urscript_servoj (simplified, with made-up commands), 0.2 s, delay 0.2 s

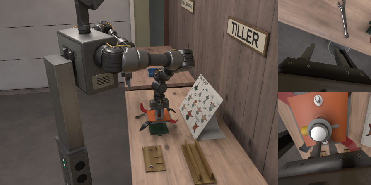R joints 83 15 -125 106 -55 -16 -67, 419 -140 943, 0 0 -100, 91 -42 0, 24. L joints 89 37 -117 114 -65 -11 -36, 440 261 1018, 0 0 -100, -35 -93 0, 64. Torso joints 937. Base. Camera -485 -1333 1808, 49 77 -42, 83 -55 -4
right: servoj([1.4528, 0.2627, -2.1817, 1.8414, -0.9685, -0.2712, -1.1777])
right: rq_move(199)
left: servoj([1.5600, 0.6417, -2.0400, 1.9901, -1.1352, -0.1932, -0.6262])
left: rq_move(106)
set_torso([0.937])
set_base([0.000, 0.000, 0.0000])

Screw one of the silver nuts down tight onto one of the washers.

right: servoj([1.4551, 0.2604, -2.1867, 1.8402, -0.9647, -0.2694, -1.2808])
right: rq_move(238)
left: servoj([1.5611, 0.6423, -2.0396, 1.9910, -1.1357, -0.1924, -0.6259])
set_base([0.000, 0.000, -0.0002])
